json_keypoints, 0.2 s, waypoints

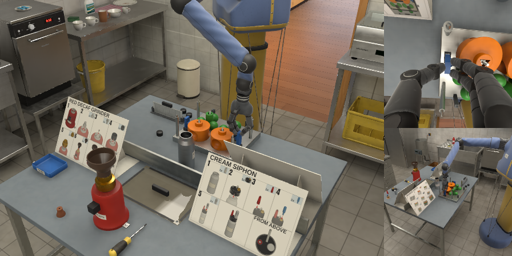R 824 -325 141, 1 -3 -100, -70 -71 2, 8, tips 0 -17 176, 15 14 178, -15 14 178. Base. Camera 2363 -852 1192, -83 15 -54, 19 98 -1
{"arm": {"points": [823.6, -320.7, 261.2, 834.3, -314.6, 141.0, 814.7, -334.5, 141.5], "thumb": [0.0, -16.6, 175.7], "index": [15.2, 14.1, 177.8], "middle": [-15.2, 13.6, 177.9]}, "base": [0.0, 0.0, 0.000]}

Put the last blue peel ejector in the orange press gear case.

{"arm": {"points": [823.3, -320.8, 254.8, 831.3, -317.4, 134.7, 817.3, -331.7, 135.0], "thumb": [0.0, 4.5, 165.7], "index": [15.2, -1.9, 170.8], "middle": [-15.2, -1.5, 171.6]}}
